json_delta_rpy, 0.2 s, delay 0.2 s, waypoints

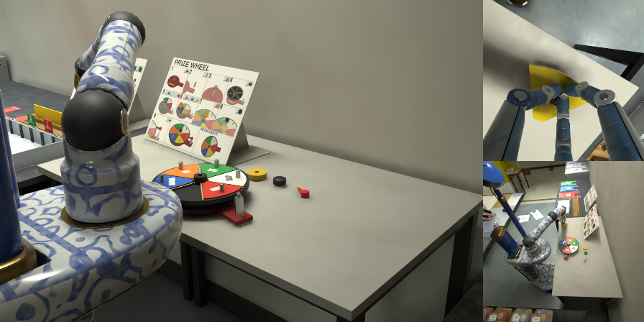R 332 535 60, -15 9 -99, 2 100 8, 7, tips 0 -12 146, 10 6 146, -9 5 147. Base. Camera -428 -812 576, 68 64 -35, 68 -73 -2

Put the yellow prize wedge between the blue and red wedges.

{"arm": {"position": {"x": 2.2, "y": -134.5, "z": 80.0}, "rotation": {"roll": -0.8, "pitch": -2.0, "yaw": 8.4}, "grip": 0.00, "thumb": {"thumb_x": 0.0, "thumb_y": 7.4, "thumb_z": -3.8}, "index": {"index_x": -11.5, "index_y": -5.6, "index_z": -5.8}, "middle": {"middle_x": 11.8, "middle_y": -6.3, "middle_z": -6.9}}, "base": {"forward": 0.1, "left": 0.0, "turn_left": 0.0}}
